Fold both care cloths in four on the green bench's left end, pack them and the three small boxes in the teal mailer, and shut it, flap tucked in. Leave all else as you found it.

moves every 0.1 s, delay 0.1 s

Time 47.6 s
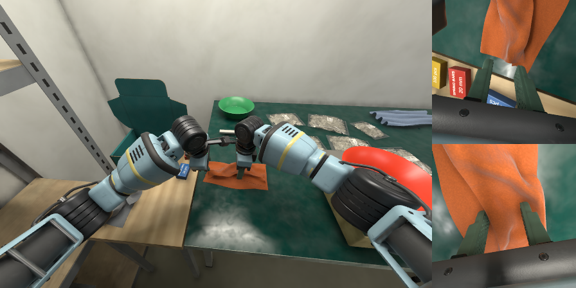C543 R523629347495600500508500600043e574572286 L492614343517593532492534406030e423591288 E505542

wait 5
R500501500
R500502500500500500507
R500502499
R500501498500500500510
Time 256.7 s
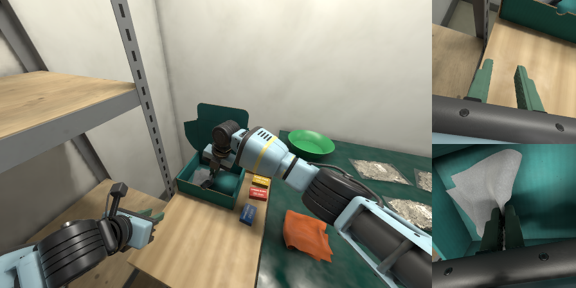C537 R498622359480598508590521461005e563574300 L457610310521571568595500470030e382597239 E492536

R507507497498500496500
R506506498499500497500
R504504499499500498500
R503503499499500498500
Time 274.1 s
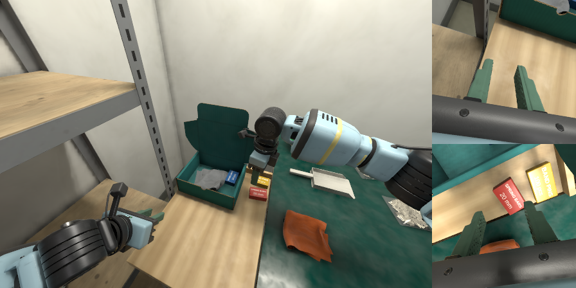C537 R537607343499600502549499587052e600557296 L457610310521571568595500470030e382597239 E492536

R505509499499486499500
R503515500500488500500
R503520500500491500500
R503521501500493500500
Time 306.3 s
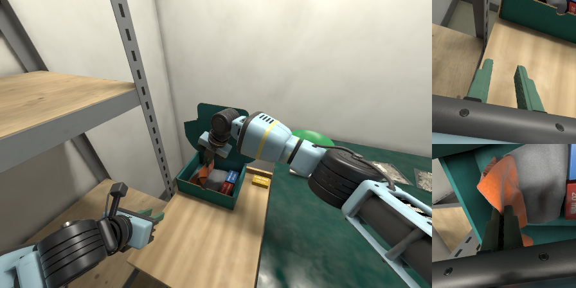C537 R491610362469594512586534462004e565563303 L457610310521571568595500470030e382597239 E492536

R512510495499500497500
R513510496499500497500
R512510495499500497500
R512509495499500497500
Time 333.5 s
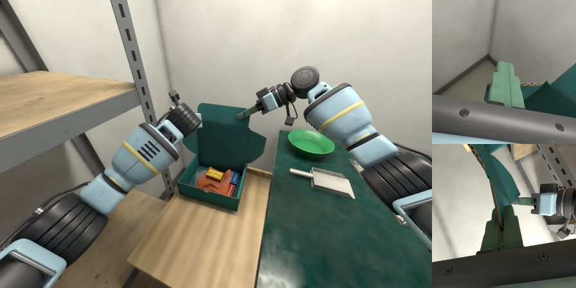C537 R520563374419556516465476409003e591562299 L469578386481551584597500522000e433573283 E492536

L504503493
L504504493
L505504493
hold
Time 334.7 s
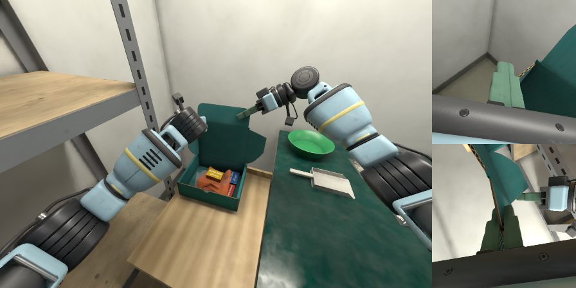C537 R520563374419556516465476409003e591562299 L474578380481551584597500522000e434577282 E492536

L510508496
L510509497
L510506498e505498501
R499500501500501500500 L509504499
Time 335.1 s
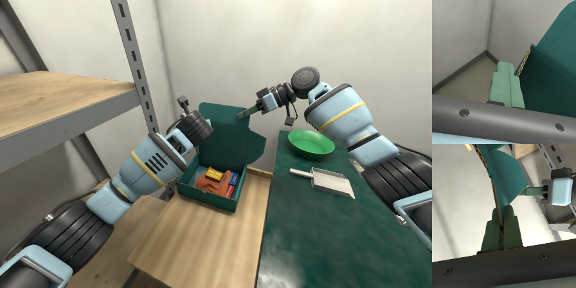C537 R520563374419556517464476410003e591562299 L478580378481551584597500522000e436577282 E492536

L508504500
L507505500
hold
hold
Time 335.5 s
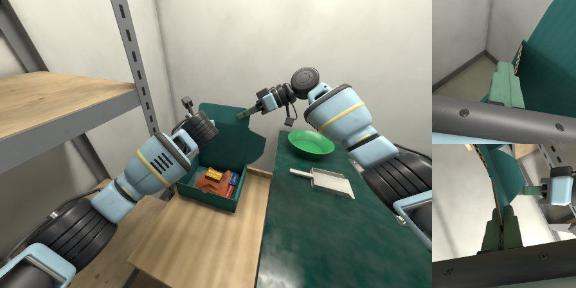C537 R520563374419556517464476410003e591562299 L480580378481551584597499522000e437577283 E492536

L502504500
hold
hold
L496501502
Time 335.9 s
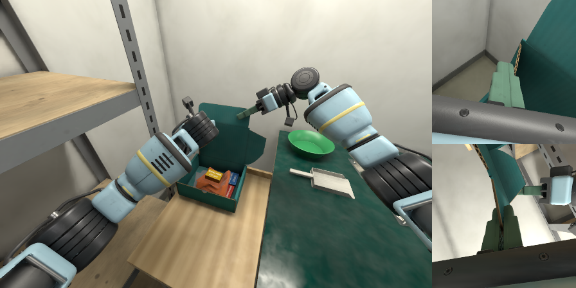C537 R520563374419556517464476410003e591562299 L480580378481551584597499522000e437577283 E492536

L491498504
L489497504
L490497504
L491496504
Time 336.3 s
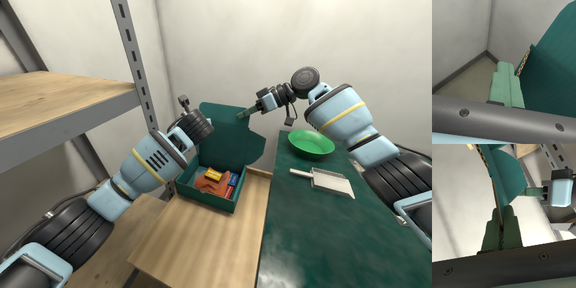C537 R520563375419556519463476410003e592562298 L476579380481552584598500522000e435576283 E492536

L492497505
L493498505
L494498505
L495499505
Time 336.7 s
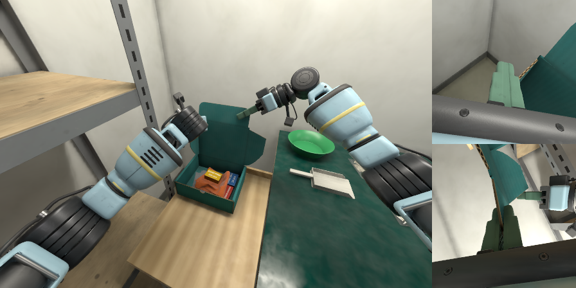C537 R520563375419556519463476410002e592562298 L473578382481552584598500522000e434575283 E492536

L496499504
hold
hold
hold
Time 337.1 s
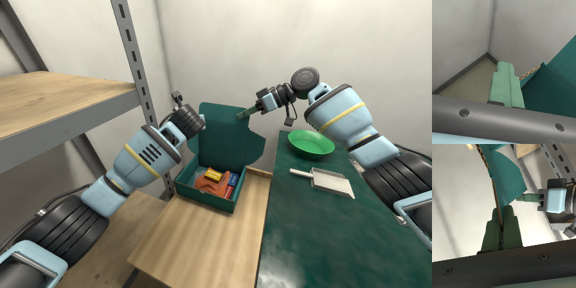C537 R520563375419556519463476410002e592562298 L472578383481551584598500522000e434574283 E492536

L503501499
L506503497
L509504494
L510505492
L511507492
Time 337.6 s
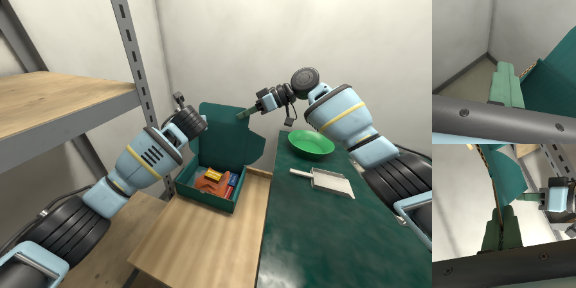C537 R520563375419556518463477410002e591562299 L474578381481551584598500522000e435576283 E492536

L513508493
L515509495
L515507496
L513507498
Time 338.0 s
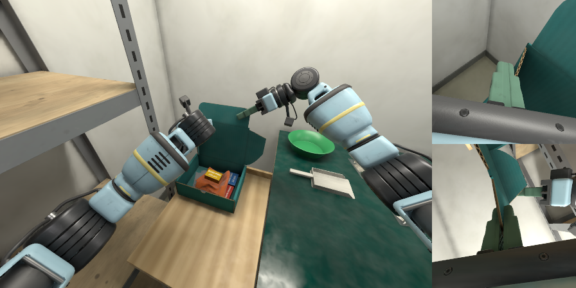C537 R520563374419556518464476410003e591562299 L479580379481551584598500522000e438577282 E492536

L512507500
L512508501
L513510502
R498500501 L514510502e507498501
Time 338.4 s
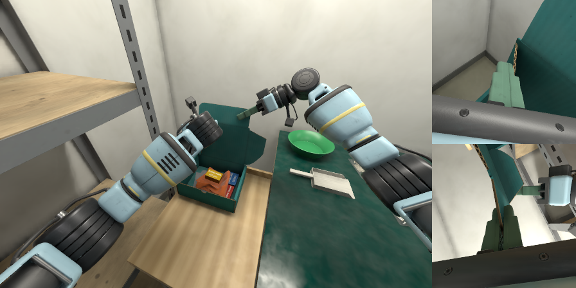C537 R520563375419555518464476410003e592563299 L483580379479550584597500524000e442576283 E492536

L513511501
hold
hold
L502501500
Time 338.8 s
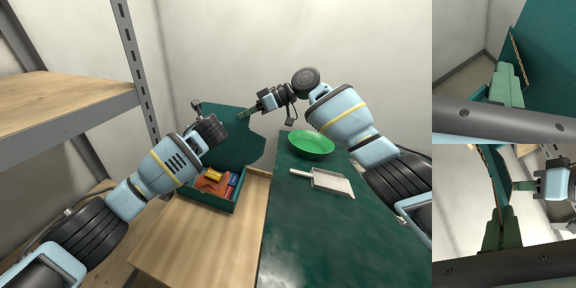C537 R520563375419556519463476410003e592562298 L486583379480551584597500523000e443576283 E492536

hold
hold
L497498498
L491495495
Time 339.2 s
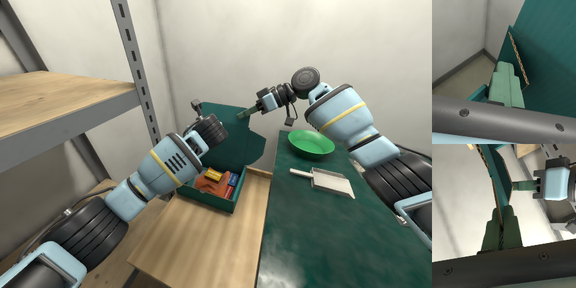C537 R520563375419556519463476410002e592562298 L485583379481551584597500522000e442576283 E492536

L487493495
L485493497
L485494499
L484494501
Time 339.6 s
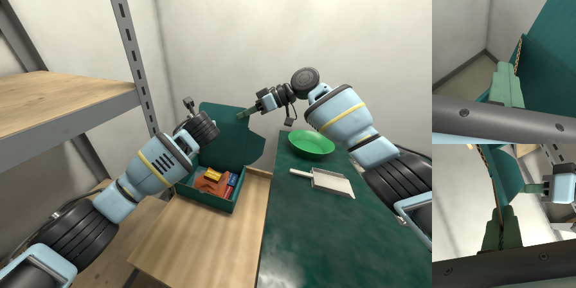C537 R520563375419555519463476410002e592562298 L479580378481551584598500522000e437577282 E492536

L485494502
L486493502
L489492499
L490491495
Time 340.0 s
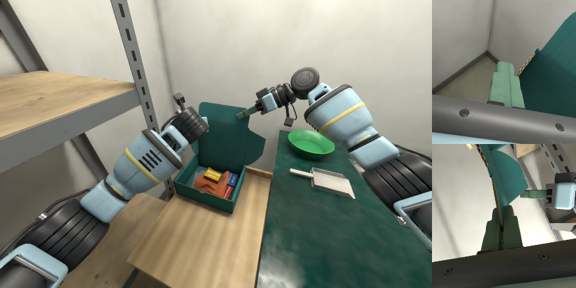C537 R520563375419555519463476410002e592562298 L474577378481551584598500522000e433576282 E492536

L493490482e487501498
L497490473e485504496
L499494480
hold
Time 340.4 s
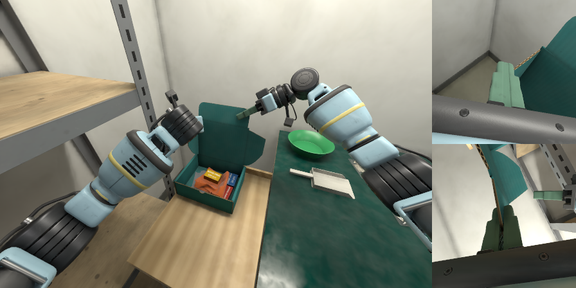C537 R520563375419555519463476410002e592562298 L471573370481551584598500522000e427578281 E492536

hold
hold
R500500499501500499500 L502500496500501500500
R500499499503500498500 L503501492499502500500
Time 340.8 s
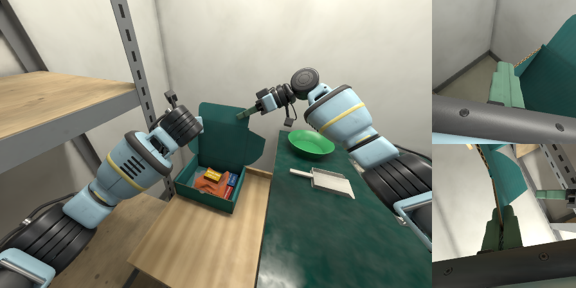C537 R520563375419556519463477410002e592563298 L472573369482551584598500521000e427578281 E492536

R500499498506500497500 L504502487499503500500
R499500498509499496500 L505503482499504500500
R499500497512499495500 L505505479499505500500
R499500497514500494500 L504506479498506500500
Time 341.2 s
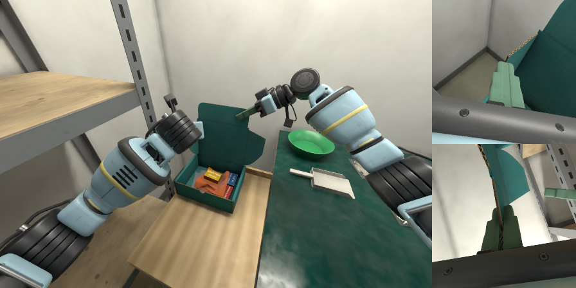C537 R519563374422557526463492408002e595564297 L473575361487553584599500515000e424582279 E492536

R499500497515500493500 L503506479498506500500
R500500497516500493500 L500506479499506500500
R499501497516501493500 L499508480498507500500e483508492
R499501498516501493500 L498508481498507500500
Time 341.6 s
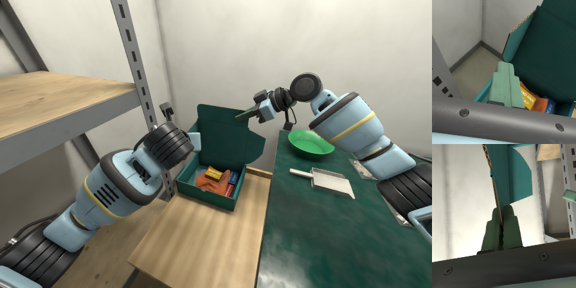C537 R519563372427556540463518409002e600566294 L474577352495555584600500505000e418586275 E492536

R499502498516500492500e511500494 L497509481499508500500
R500502498516500492500 L497510481499508499500
R499503498516501493500 L496511482498507500500
R499503499517501493500 L496510483498507500500
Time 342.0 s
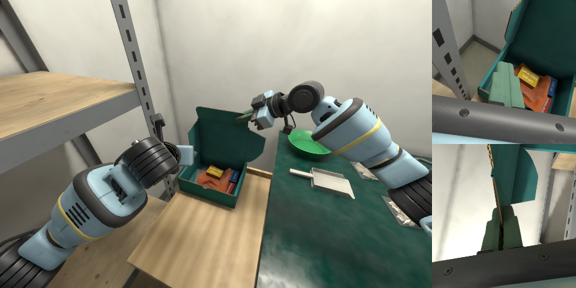C537 R518564371432553552466539415003e603567292 L473581344504556583600500495000e412589271 E492536

R499504499516500493500 L496508488499506500500
R499504499516500493500 L497506492
R499504498516500493500 L499503496500501500500
R500504498516500493500
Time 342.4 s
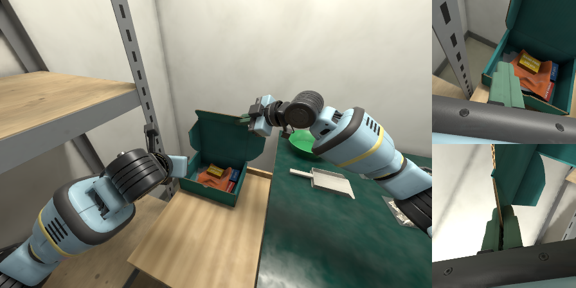C537 R518565370438544565471565430003e607570289 L471584339510557582599500488000e407592267 E492536

R500505499516500493500
R499505499516500493500
R499505499516500493500e504508495
R499505499516500494500e503508495
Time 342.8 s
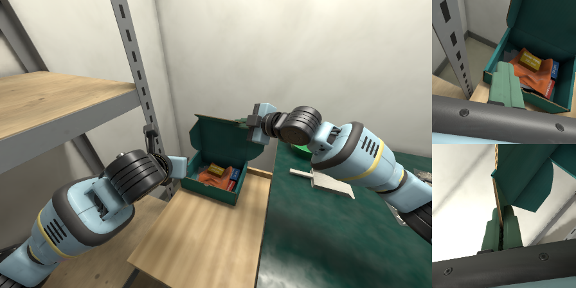C537 R518566369442532575479583448003e609574286 L471584339510557581599500488000e407592267 E492536

R499505499515500494500
R498505499515499493500
R498505499516499493500
R499505499516500493500
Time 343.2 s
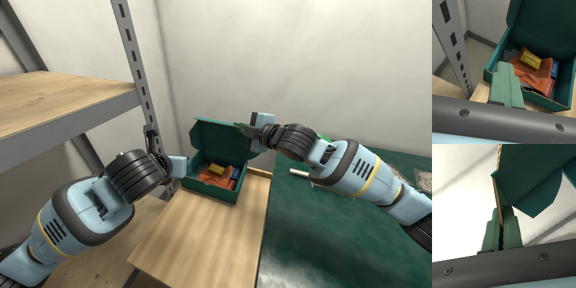C537 R517568368444520580486593467003e610578284 L471584339510557582599500488000e407592267 E492536

R499505499516500493500
R499505500515500493500
R499505500515500494500
R500505501516500494500e497515492
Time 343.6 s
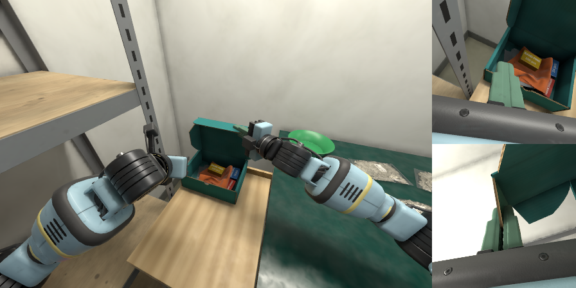C537 R517570368446504584497600493003e608588279 L471584339510557581599500488000e407592267 E492536

R500505501516500493500e497515492
R500505501516499493500
R500505501515499493500
R500505501515500494500
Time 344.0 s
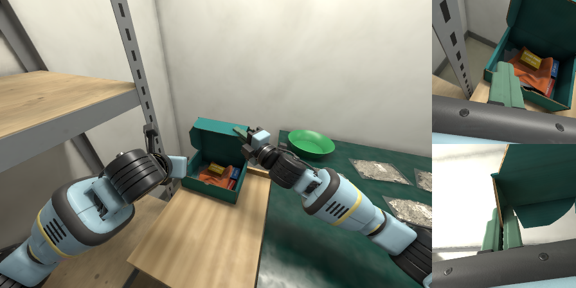C537 R517572368446490583506599515003e607593276 L471584339510557581599500488000e407592267 E492536

R500504501513500494500
R500503501511500495500
R500502501508500497500
R500502501505500498500
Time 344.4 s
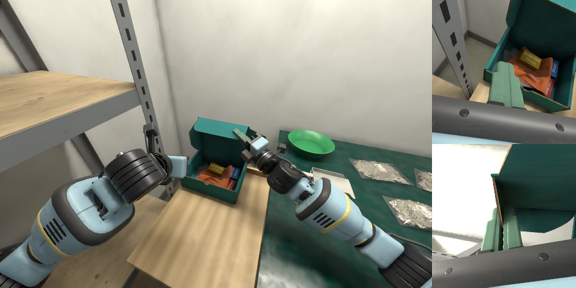C537 R517574368444479580513593534002e602603271 L471584339510557581599500488000e407592267 E492536

hold
R500500500501500499500
hold
hold
R500498500500500500511
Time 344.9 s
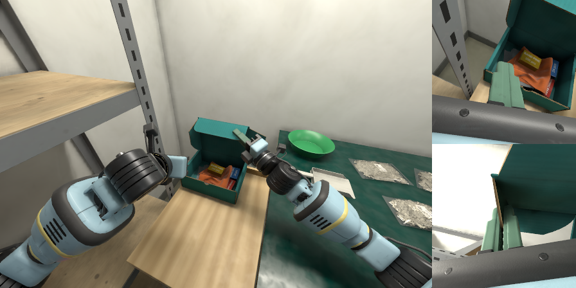C537 R517574368444477580514592536002e601604271 L471584339510557581599500488000e407592267 E492536

R499496499500500500524
R499496498
R499497498500500499520
R499495498
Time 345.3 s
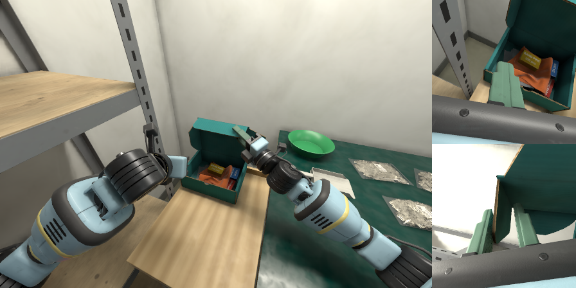C537 R517572368444477580514592536034e602603272 L471584339510557582599500488000e407592267 E492536

R499492497500500500521
R498491496
R498492497
R499495498
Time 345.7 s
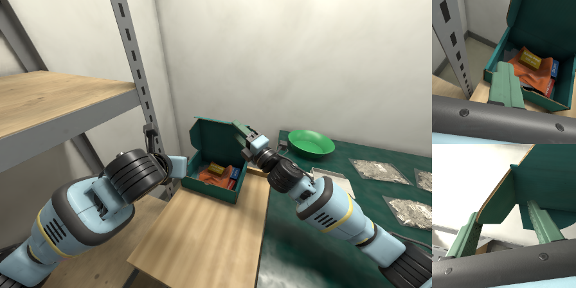C537 R516569366444478580515592536062e603600273 L471584339510557581599500488000e407592267 E492536

R500498499
hold
hold
R502501497499500499500
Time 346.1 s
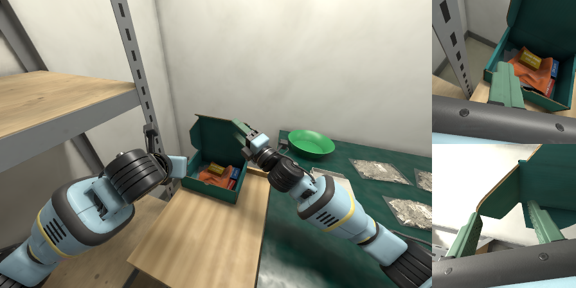C537 R516568366444478580515592536062e603600273 L471584339510557581599500488000e407592267 E492536

R504501493498501498500e512490500
R507501490497501498500
R508502487495501497500
R510504484494501496500
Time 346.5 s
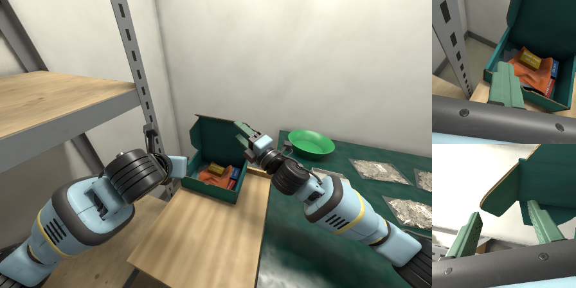C537 R519569362445484582518593531062e610595272 L471584339510557581599500488000e407592267 E492536

R512504481493501496500
R513504482492501495500
R514504485492501493496
R514505489494498489500
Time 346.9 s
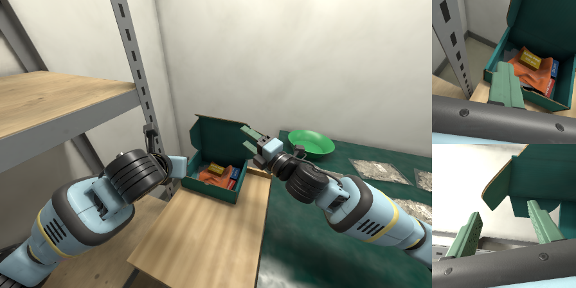C537 R525571354445498584526594520058e620586270 L471584339510557582599500488000e407592267 E492536

R515506493497496485500
R516505496499495483500e522460496
R516505498499494483496
R516505499499494483500
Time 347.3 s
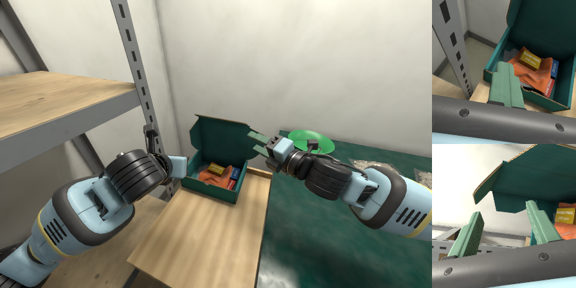C537 R531573352441514579547586520054e630570268 L471584339510557582599500488000e407592267 E492536

R516505500499494483500
R515504501499494483500
R514505501499494482496
R512505502499494482500
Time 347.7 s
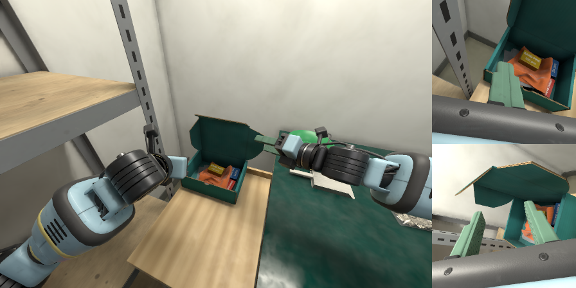C537 R537575352440529575564573523050e633560267 L471584339510557581599500488000e406592267 E492536

R511504503499494482500
R509504503499494482500
R508505504499493483496
R506504505500492484500
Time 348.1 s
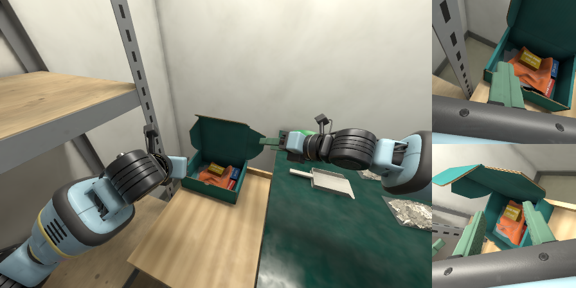C537 R542577353443545569579554529046e634552267 L471584339510557582599500488000e407592267 E492536

R505504506502491486500
R504504506505488490500e499492502
R505504506507485493495
R505502507507484494500 L500499500
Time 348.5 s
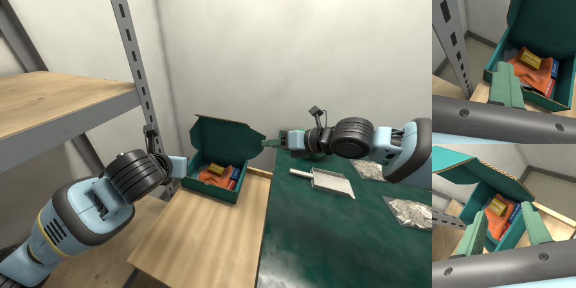C537 R544579356441552561580535548041e633547269 L471584339510557581599500488000e407592267 E492536

R504502508507484494500
R504503508508484494500
R504504508508484494496
R504503509507484494500
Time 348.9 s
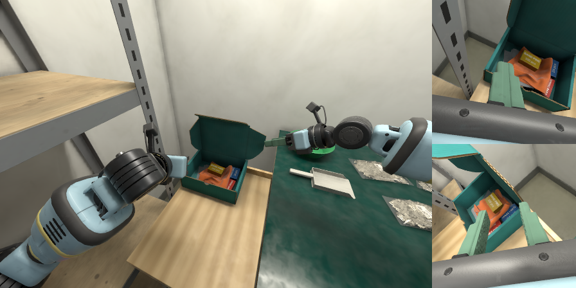C537 R546580360432552552569522569037e631549270 L471584339510557582599500488000e407592267 E492536

R504503509507484494500
R504503509507485494500
R504503509507486494497
R503502508506487495500
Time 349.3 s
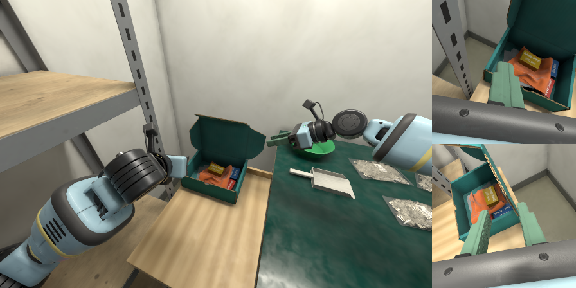C537 R548581364426554541553509585034e628552275 L471584339510557581599500488000e407592267 E492536

R502501507505489496500
R502501506504491497500
R502501505504493498500
R502501504503495498500
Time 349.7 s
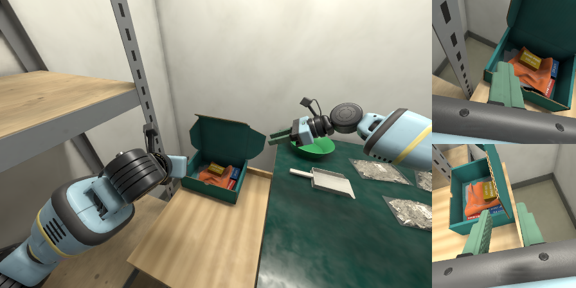C537 R549581366423555533540500592034e624554278 L471584339510557581599500488000e407592267 E492536

R502501503502497498500
R501500502501498499500
hold
hold
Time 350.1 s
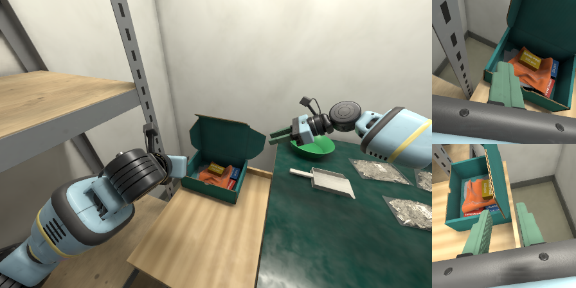C537 R550582367423556531537498593034e623554279 L471584339510557581599500488000e407592267 E492536

hold
R493502501500500498495
R486505502500500496492e493494507
R483507503500501495500
R485507504501501495494
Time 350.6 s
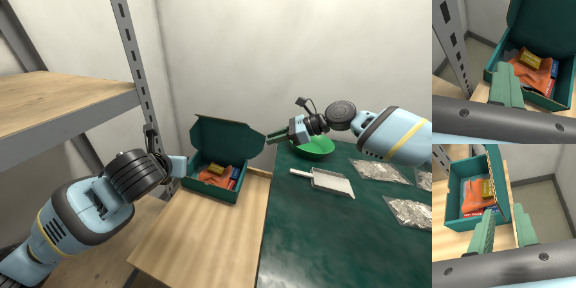C537 R546584368425558531537497593026e621553282 L471584339510557582599500488000e407592267 E492536

R486509504
R488509505500500499494
R488510505
R489510505
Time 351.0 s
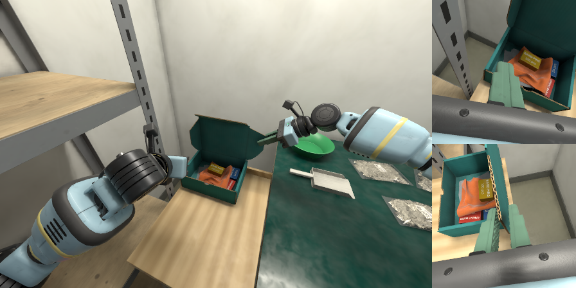C537 R540587370428561532537495593014e617554285 L471584339510557581599500488000e407592267 E492536

R493506503 L500500500
hold
R500500500
R500500500
R500500500500500500495
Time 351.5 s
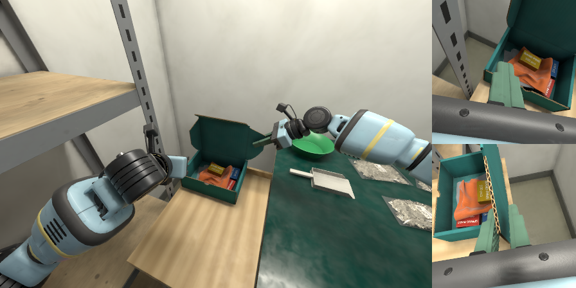C537 R537590371428561532537495593014e615555287 L471584339510557582599500488000e406592267 E492536

hold
R500500500500500500497
hold
hold
